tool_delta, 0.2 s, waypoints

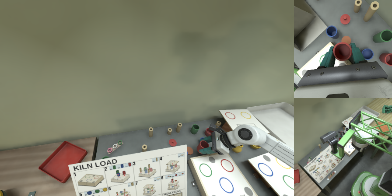R 306 594 269, -46 87 19, 37 0 93, 49. Base. Camera 1483, 0 67 75, 100 0 0

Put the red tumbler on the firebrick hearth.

R453493473500500500492
